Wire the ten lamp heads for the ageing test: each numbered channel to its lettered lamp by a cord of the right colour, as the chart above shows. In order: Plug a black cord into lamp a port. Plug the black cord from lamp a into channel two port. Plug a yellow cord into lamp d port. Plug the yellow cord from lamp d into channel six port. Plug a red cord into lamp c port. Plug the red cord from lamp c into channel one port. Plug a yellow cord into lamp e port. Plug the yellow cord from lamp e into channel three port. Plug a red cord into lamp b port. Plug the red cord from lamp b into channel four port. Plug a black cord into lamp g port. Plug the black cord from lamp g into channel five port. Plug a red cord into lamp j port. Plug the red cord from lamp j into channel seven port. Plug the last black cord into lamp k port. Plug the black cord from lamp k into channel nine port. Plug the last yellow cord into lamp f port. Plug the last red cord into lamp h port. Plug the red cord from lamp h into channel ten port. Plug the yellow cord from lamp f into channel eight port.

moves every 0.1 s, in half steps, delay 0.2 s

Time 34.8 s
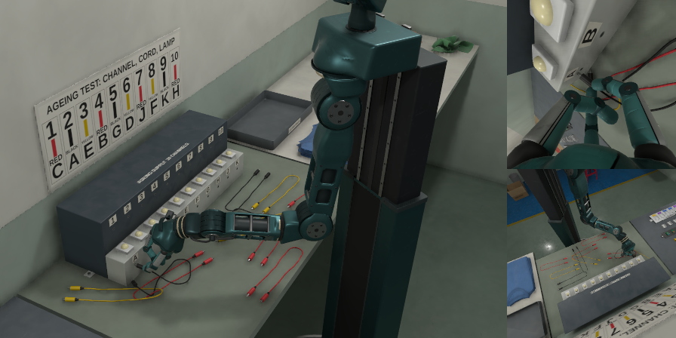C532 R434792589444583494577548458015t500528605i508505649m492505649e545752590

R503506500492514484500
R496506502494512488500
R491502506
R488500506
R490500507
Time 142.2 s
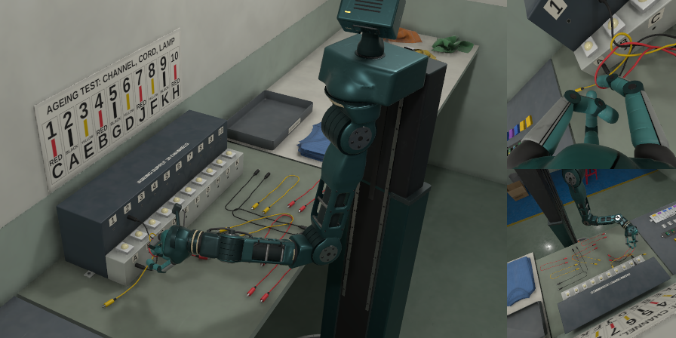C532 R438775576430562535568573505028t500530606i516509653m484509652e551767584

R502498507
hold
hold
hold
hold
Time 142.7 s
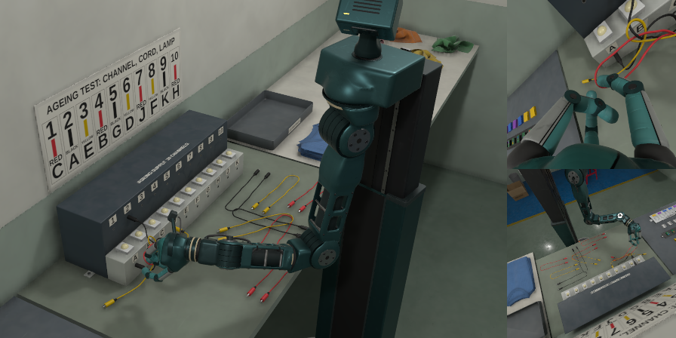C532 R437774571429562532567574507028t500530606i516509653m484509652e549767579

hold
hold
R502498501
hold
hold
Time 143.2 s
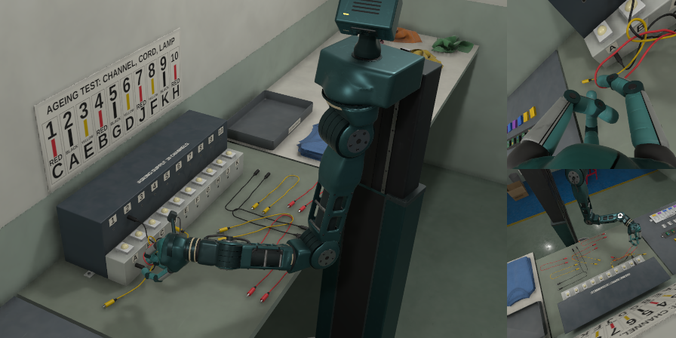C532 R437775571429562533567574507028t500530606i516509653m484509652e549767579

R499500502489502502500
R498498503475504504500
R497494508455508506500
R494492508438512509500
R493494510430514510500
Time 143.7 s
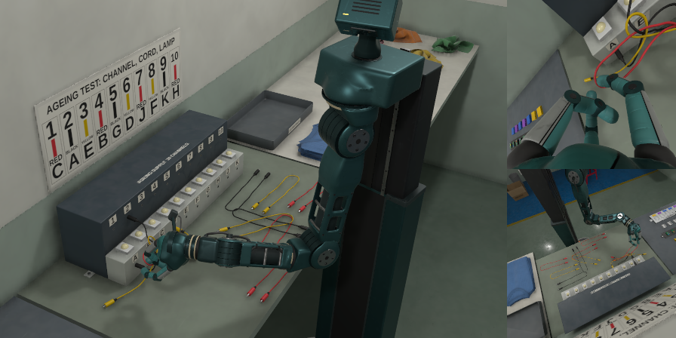C532 R437775571428564526566575497028t500530606i516509653m484509652e549767579

R493494510426516509500
R494496511426516509500
R493496510426516509500
R494498508426518509500
R492498507425518506500
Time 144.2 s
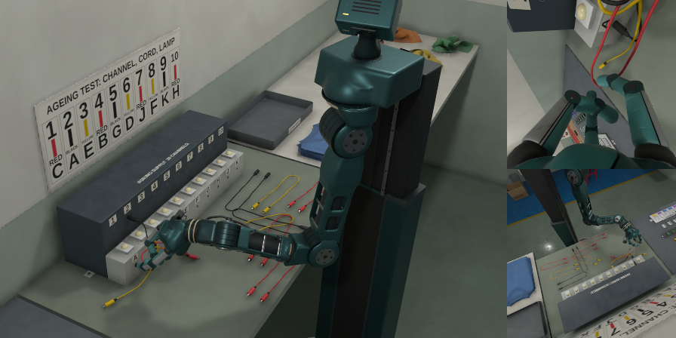C532 R435773572423564490555557440028t500530606i516509652m484509652e550767581

R494500505425520506500
R494500505426520505500
R495502504426520505500
R493502502425520503500
R494502501426520502500
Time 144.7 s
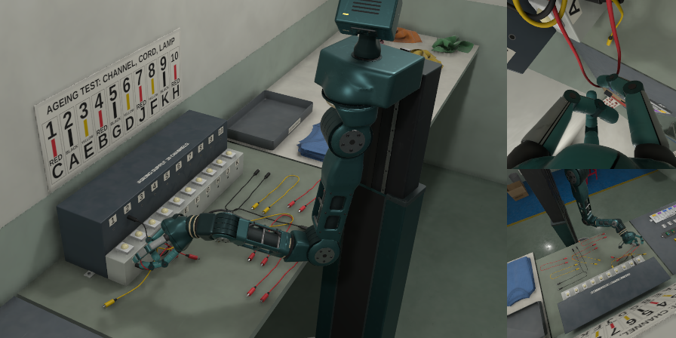C532 R433772573417547469541513410028t500530606i516509652m484509652e551767582

R493502500426522502500
R494502498427522500500
R492502497427522500500
R492500497426522499500
R492500494427524497500
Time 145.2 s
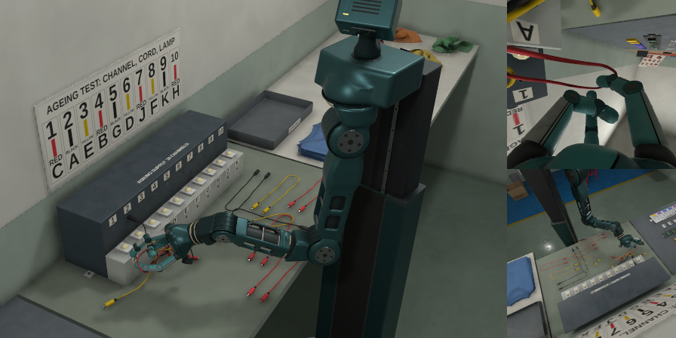C532 R431772573409519463523448418028t500530606i515509652m484509652e552767583

R493502492426524495500
R493504490426524495500
R492506491428524493500
R492510491428524489500
R492512491430524487500
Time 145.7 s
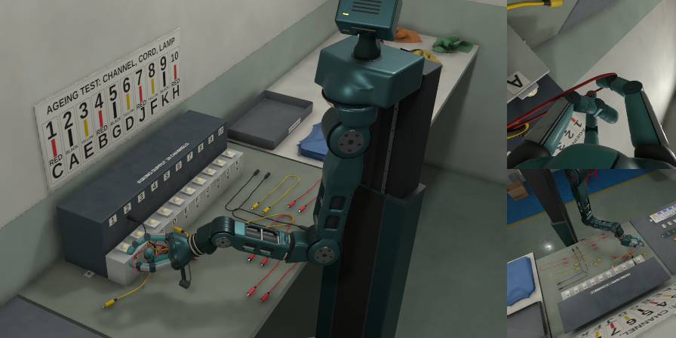C532 R429773572403502478507407464027t500530606i515509652m484509652e551767583

R493516490429526484500
R493518490430526483500
R492520491430528480500
R490520493430528480500
R489520492431530478500
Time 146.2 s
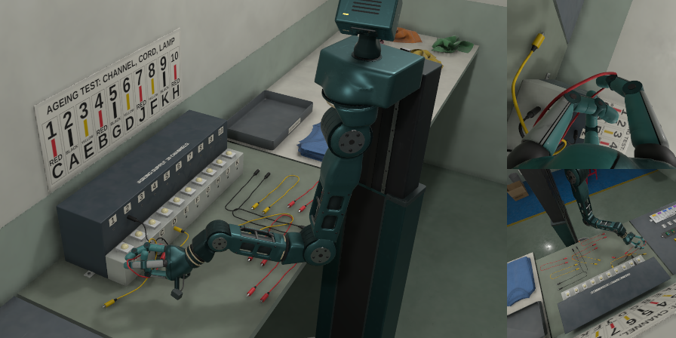C532 R427776570400506497493402520027t500530606i515509652m484509652e548767582

R489518492434530475500
R488516493435530473500
R488518496436530472500
R487518498437532470500
R487516498437532467500
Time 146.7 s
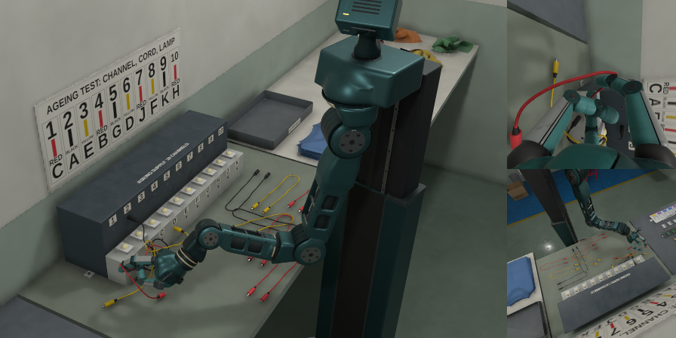C532 R424783569407534514489438578027t500530606i515509652m484509652e540765581

R487516498438532466500
R486516499439532464500
R483516500442532461500
R483516502444532458500
R482514504444530455500
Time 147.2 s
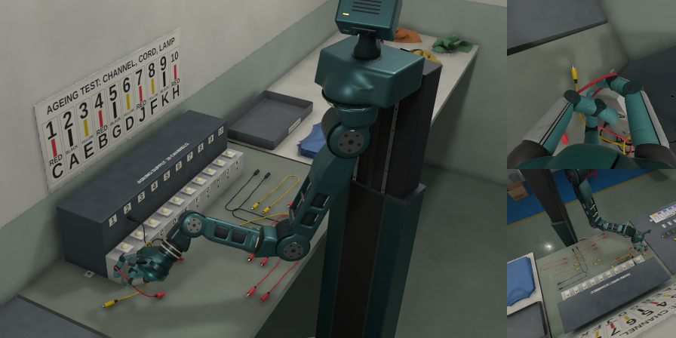C532 R421788568427567511504489599028t500530606i515509652m484509652e528762582

R482516504448530453500
R481514506450530450500
R484514505455528446500
R484514505461524445500
R486510505471518456500
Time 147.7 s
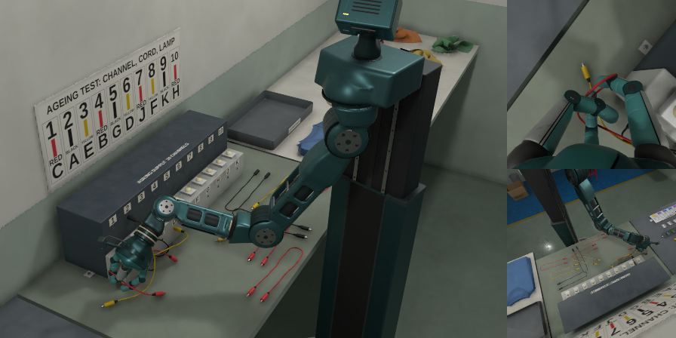C532 R417792569458590491531523592027t500530606i515509652m484509652e514755586

R490506503481512468500
R496504502492506481500
R500502500496502492500
R501500498
hold
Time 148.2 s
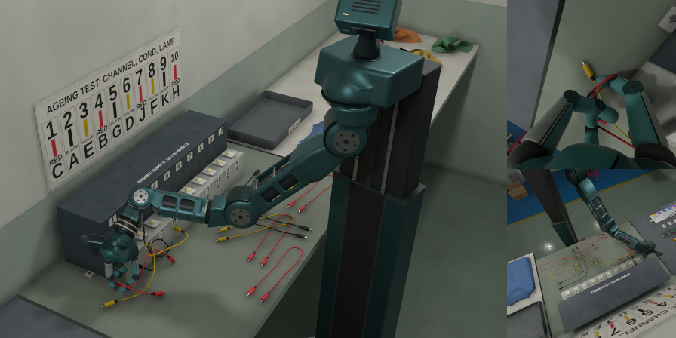C532 R416794569486596476550528582027t500530606i515509652m484509652e499743590

hold
hold
hold
R518498489
R540496480
R557500471
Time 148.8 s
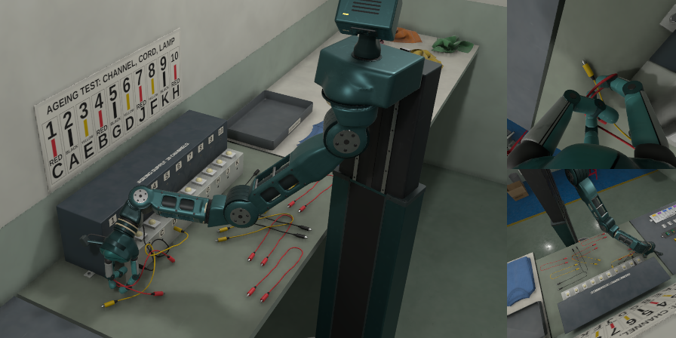C532 R416794569486596476550528582028t500530606i515509652m484509652e499742590

R566504469
R568514473
R566524479
R559528485
R550524487
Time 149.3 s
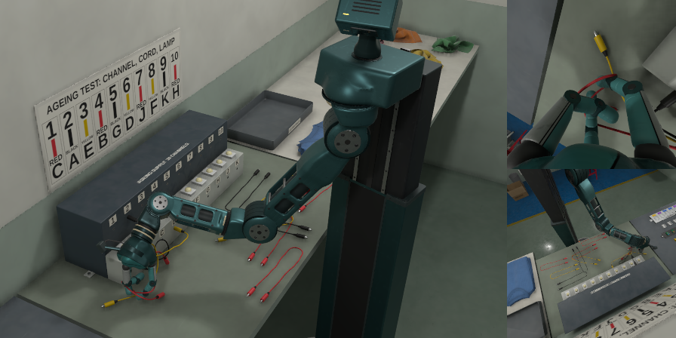C532 R431795562485596476549528582027t500530606i515509652m484509652e515756586

R529514492
R511506496
hold
hold
hold
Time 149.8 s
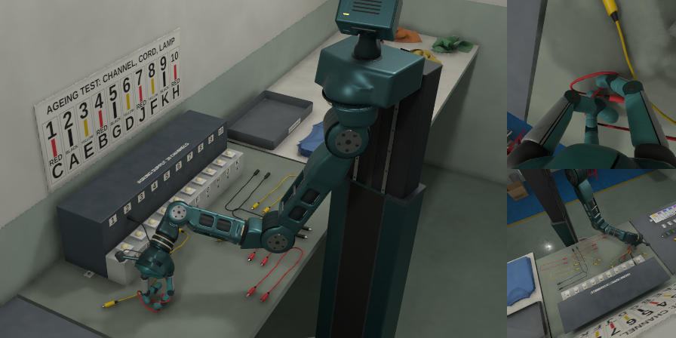C532 R439799560485596476549528582027t500530606i515509652m484509652e522759585

Ri510506500m490506500
Ri515509503m485509503
Ri519511505m481511505
Ri519511504m481511504
Ri519511502m481511502
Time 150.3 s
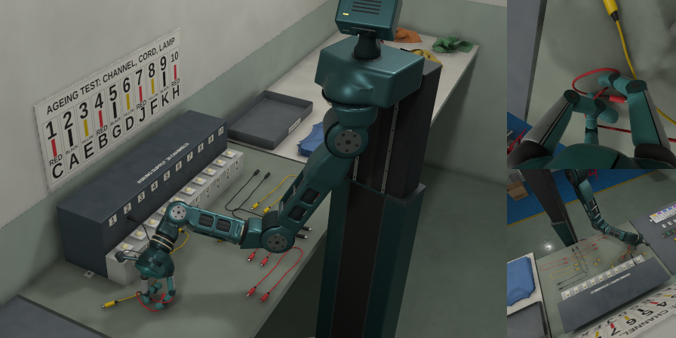C532 R439799560486596476549528582037t500530606i521512652m478513653e522759585

Ri518511501m483510500
Ri518510500m484509499
Ri517510499m485509498
Ri516509498m485509497
Ri516509498m485509497
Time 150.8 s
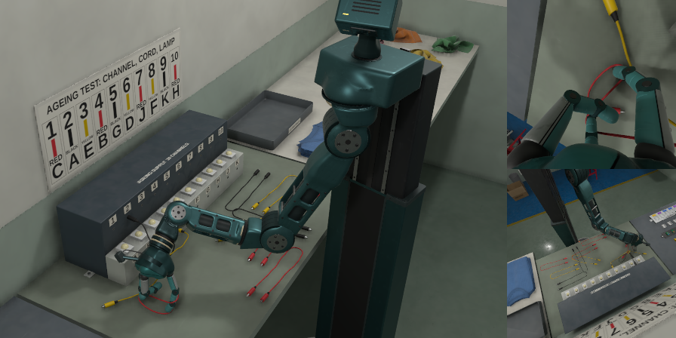C532 R439799560486596476549528582069t500530606i541524657m457525657e522759585

Ri516509497m485509496
Rm485508496
Ri517510497
R502496501i518510497
R503486502i519511498
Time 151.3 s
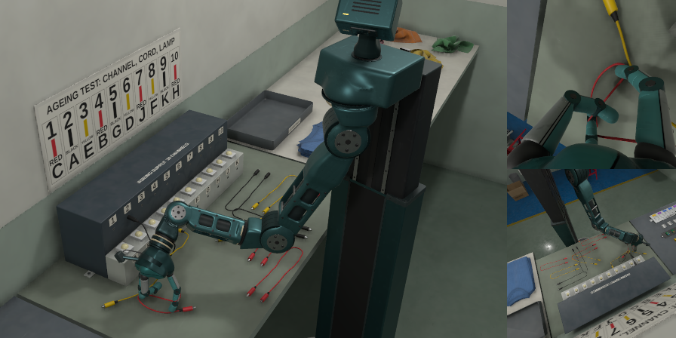C532 R439799560486596476549528582076t500530606i543525656m449529655e522759585

R505472506i519511498
R507458510
R508452513
R506456512
R506466509m491505498
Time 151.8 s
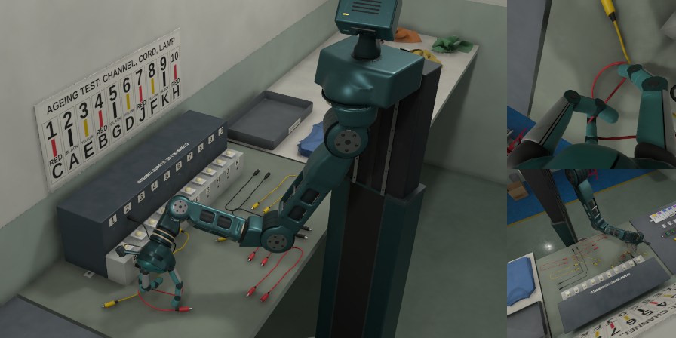C532 R441793562485596476549528582083t500530606i549528655m446531654e522759586

R502480504
hold
hold
hold
hold
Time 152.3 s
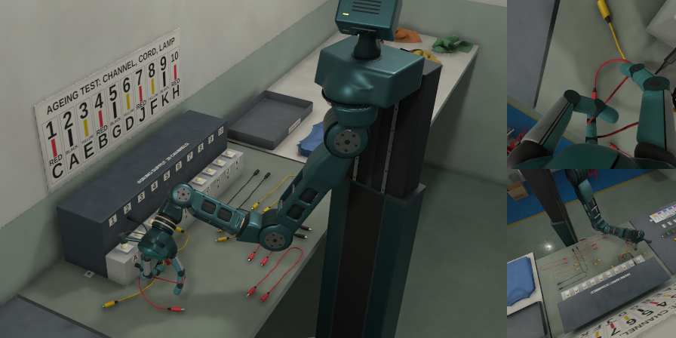C532 R441787563485596476550528582084t500530606i550529655m445532654e521758587

R509498492
R518498483
R525498476
R526498475
R528498473i507504498
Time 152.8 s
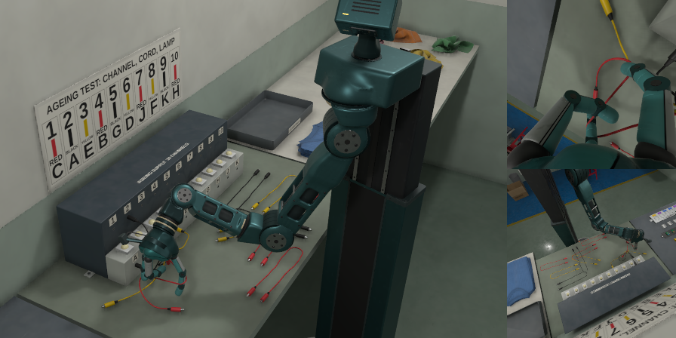C532 R444787561485596476550528582090t500530606i555532655m442533654e523760585

R529498472
R529498472t500499499
R528498473t500499498
R524498475
R521498478
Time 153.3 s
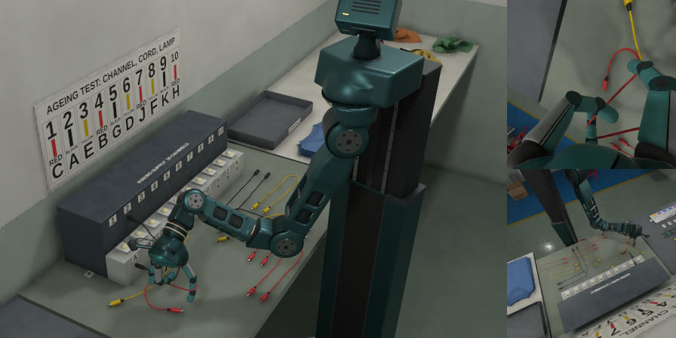C532 R450786555485596476549528582096t500530606i560534653m440535653e528762583

R512500487t500500501
hold
hold
Rt500499497
hold
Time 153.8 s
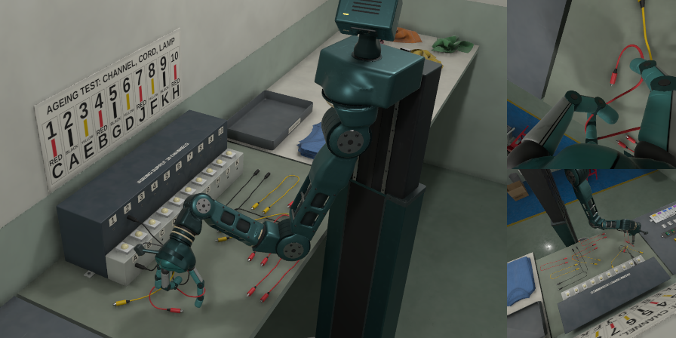C532 R454786551485596476549528582099t500529605i562536653m438536653e531763582

Rt500499497
R500500500
R492502507
R485506514
R478508519
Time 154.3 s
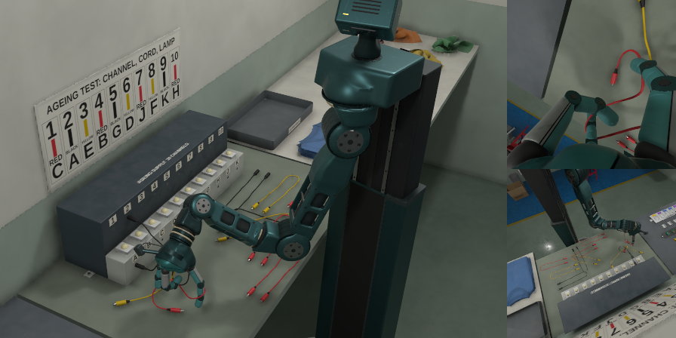C532 R454786551485596476549528582098t500528602i563536652m438536653e531763582

R474508521t500501501
R476508522
R481508518t500501502
R489504512
Rt500500502
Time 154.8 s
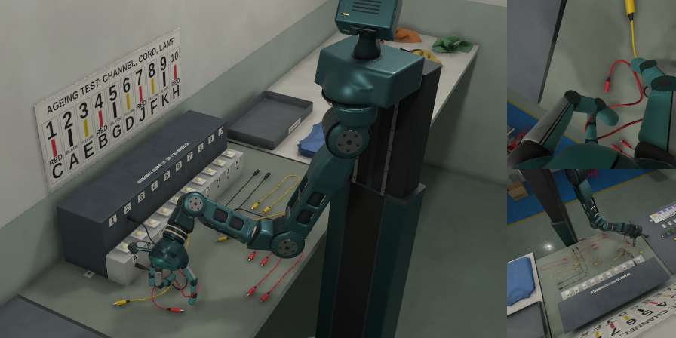C532 R449788555486596476549528582099t500529602i563536652m437536653e527761584

Rt500500501
Rt500499498
Rt500499497
Ri503502501m497502501
Ri509505498m491505498
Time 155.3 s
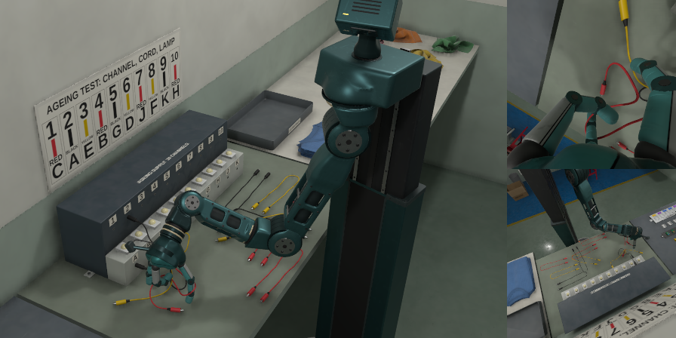C532 R447788557485596476550528582099t500528603i563536652m437536652e526761584

Ri510506498m490506498
Ri510506497m490506497
Ri508504498m492505498
Rt500500501i507504498m493504498
Ri506503498m494503498
Rt500501502
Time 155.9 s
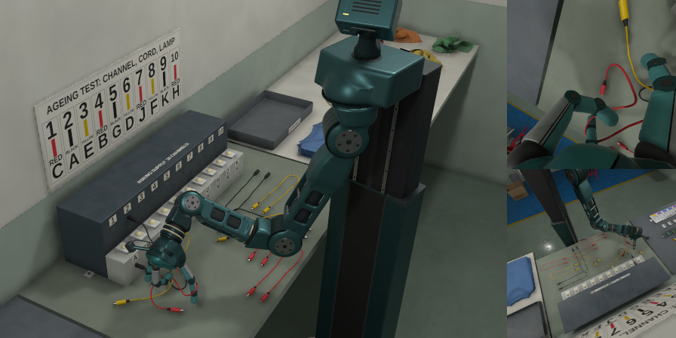C532 R447788557485596476550528582118t500528602i576544650m425544650e526761584

hold
Rt500501502
hold
Rt500499498
Rt500499497
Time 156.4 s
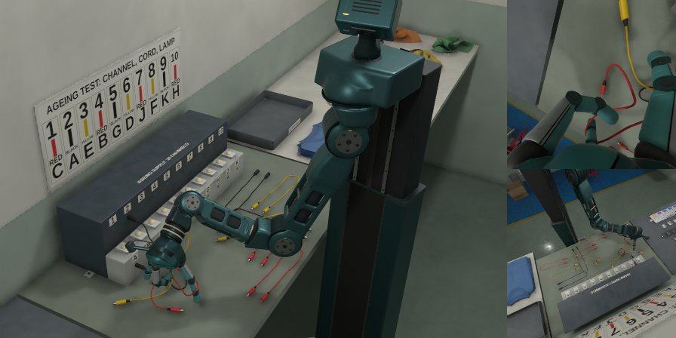C532 R447788557485596476550528582128t500529605i581547648m419547648e526761584

R498498499
R493486500
R489474502
R485462504
R483458502t500500501
R483454502
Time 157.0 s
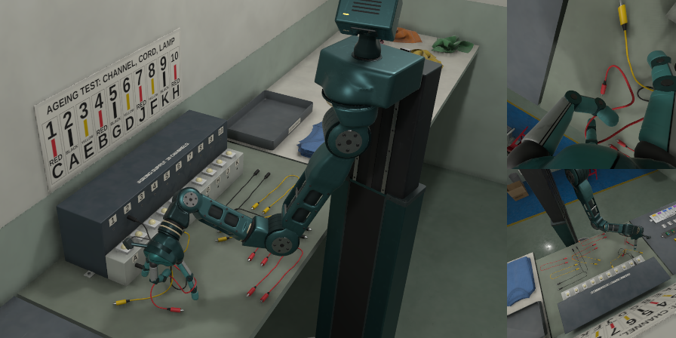C532 R446785557485596476549528582127t500528602i581547648m419547648e524760584

R482456501
R483460502t500501502
R486466502
R492478501t500501502
hold
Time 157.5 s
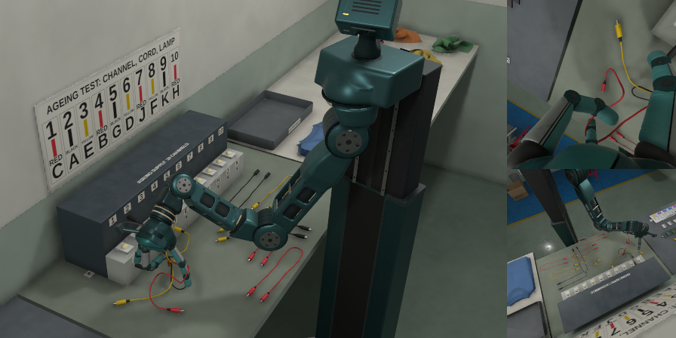C532 R441774558485596476550528582127t500529604i581547648m419547648e517756584

Rt500499498
Rt500499497
R500500503500502500500
R501498508500512500500
R501498516499526502500
R503496522496540502500
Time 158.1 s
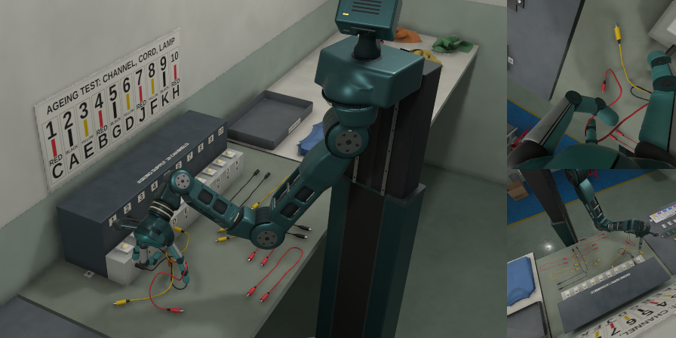C532 R441772558485596476551528582127t500528602i581547648m419547648e515755585

R505496526496548502500t500500501
R504494528498552503500
R504496528498552503500
R504496528498552506500t500500502
R505496526498550506500t500501502
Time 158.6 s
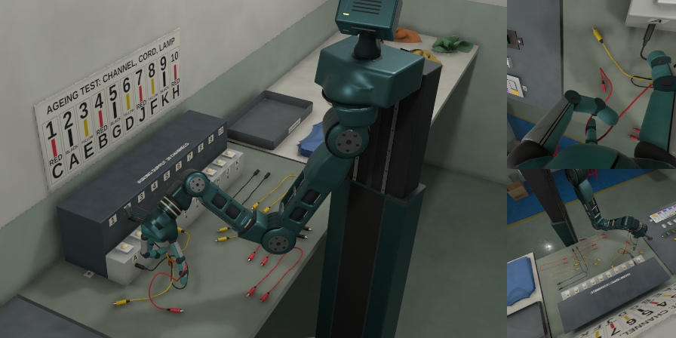C532 R441771564475595481577531556127t500528603i581547648m419547648e522759584

R505494524499544504500t500501502
R503496520500534503500
R500498510500520503500t500499498
R500500503t500499497
R500500500500502500500
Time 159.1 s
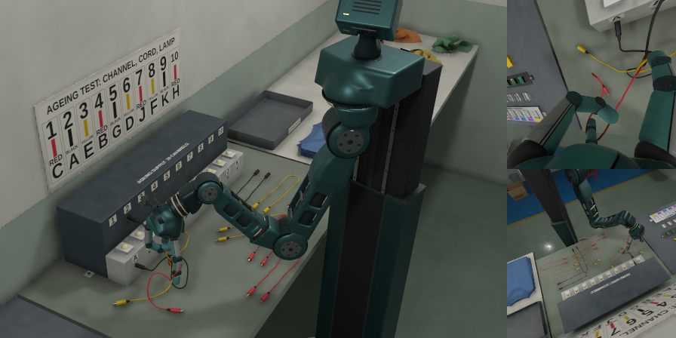C532 R442770571466594491591535524128t500529605i581547648m419547648e529762583

hold
hold
Ri494497503m506497503
Ri490494504m510494504
Rt500500501i481489508m519489508
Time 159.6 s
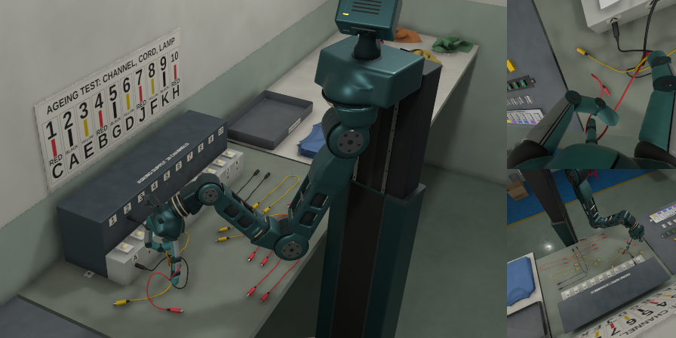C532 R442770571466594491591535522127t500528602i581547648m419547648e530762582

Ri481489506m519489506
Rt500500501i480489505m520489505
Rt500501501i480489503m520489503
Rt500501502i480489501m520489501
Rt500500501i480489500m520489500
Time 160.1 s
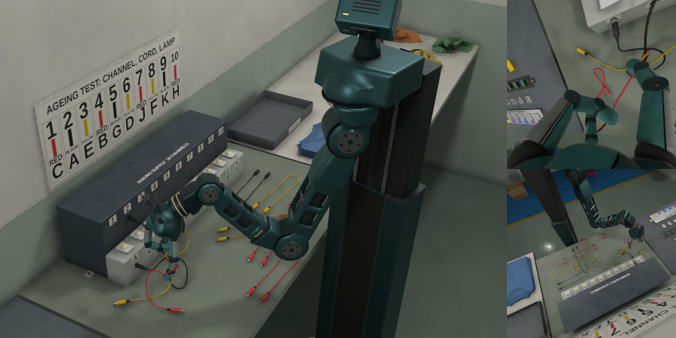C532 R442770571466594491591535522084t500529604i553531657m447530658e530762582

Rt500499498i480489498m520489498
Rt500499497i481489497m519489497
Ri482489496m519489495
Ri486492496
hold
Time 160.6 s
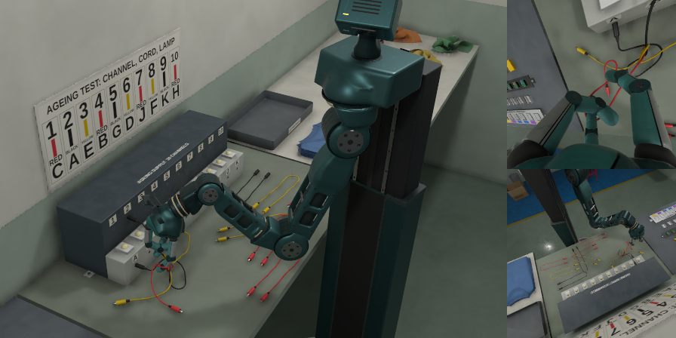C532 R442770571466594491591535522043t500528602i526515656m474515656e530762582

hold
Rt500500501
hold
Rt500500501i508505500m491505500
Rt500500501i510506499m491505499
Rt500501502i510506500m490506500
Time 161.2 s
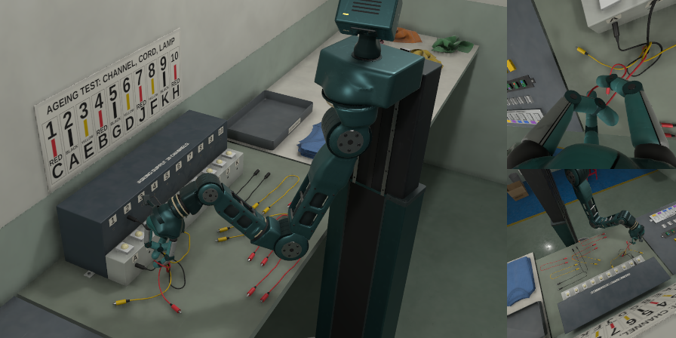C532 R442770571466594491591535522027t500528603i515509652m484509653e530762582

Ri512507500m488507500
Rt500501502i513508501m487507500
Rt500500502i513508500m487507500
hold
Rt500500501i505503500
